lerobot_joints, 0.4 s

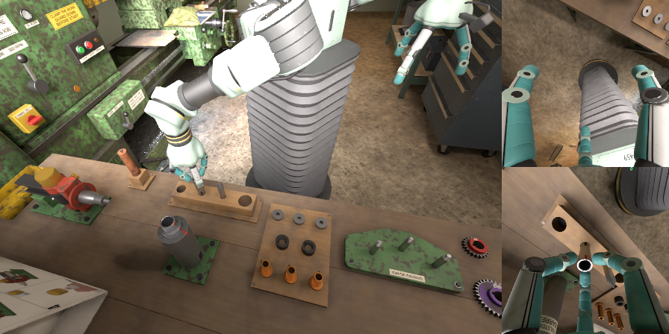R joints 109 24 105 118 65 73 -29, 187 -579 126, 0 0 -100, 64 77 0, 27, tips 0 -23 145, 18 10 144, -18 10 144. L joints 115 3 -88 82 -106 120 -50, 449 -60 358, 0 0 -100, 0 -100 0, 142, tips 0 82 147, 71 -41 147, -71 -41 147. Torso joints 391. Base. Camera 647 -687 641, -56 36 -75, 61 78 -8
{"right_j1.pos": 108.8, "right_j2.pos": 23.8, "right_j3.pos": 105.0, "right_j4.pos": 118.5, "right_j5.pos": 64.6, "right_j6.pos": 73.4, "right_j7.pos": -29.3, "right_grip.pos": 19, "right_thumb_x.pos": 0.0, "right_thumb_y.pos": -22.9, "right_thumb_z.pos": 145.0, "right_index_x.pos": 17.8, "right_index_y.pos": 10.1, "right_index_z.pos": 144.1, "right_middle_x.pos": -17.9, "right_middle_y.pos": 10.2, "right_middle_z.pos": 144.1, "left_j1.pos": 115.1, "left_j2.pos": 3.4, "left_j3.pos": -87.8, "left_j4.pos": 81.8, "left_j5.pos": -106.3, "left_j6.pos": 119.5, "left_j7.pos": -50.2, "left_grip.pos": 100, "left_thumb_x.pos": 0.0, "left_thumb_y.pos": 82.0, "left_thumb_z.pos": 146.6, "left_index_x.pos": 71.1, "left_index_y.pos": -41.1, "left_index_z.pos": 146.5, "left_middle_x.pos": -71.1, "left_middle_y.pos": -41.0, "left_middle_z.pos": 146.5, "t1.pos": 390.5, "forward.pos": 0.0, "left.pos": 0.0, "turn_left.pos": 0.0}

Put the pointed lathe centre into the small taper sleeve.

{"right_j1.pos": 108.5, "right_j2.pos": 23.8, "right_j3.pos": 105.3, "right_j4.pos": 118.5, "right_j5.pos": 65.2, "right_j6.pos": 73.2, "right_j7.pos": -29.5, "right_grip.pos": 26, "right_thumb_x.pos": 0.0, "right_thumb_y.pos": -26.7, "right_thumb_z.pos": 146.7, "right_index_x.pos": 22.8, "right_index_y.pos": 13.1, "right_index_z.pos": 147.1, "right_middle_x.pos": -23.1, "right_middle_y.pos": 13.1, "right_middle_z.pos": 146.9, "left_j1.pos": 115.1, "left_j2.pos": 3.4, "left_j3.pos": -87.8, "left_j4.pos": 81.9, "left_j5.pos": -106.3, "left_j6.pos": 119.5, "left_j7.pos": -50.2, "left_grip.pos": 100, "left_thumb_x.pos": 0.0, "left_thumb_y.pos": 82.0, "left_thumb_z.pos": 146.6, "left_index_x.pos": 71.1, "left_index_y.pos": -41.1, "left_index_z.pos": 146.5, "left_middle_x.pos": -71.1, "left_middle_y.pos": -41.0, "left_middle_z.pos": 146.5, "t1.pos": 390.5, "forward.pos": 0.0, "left.pos": 0.0, "turn_left.pos": 0.0}
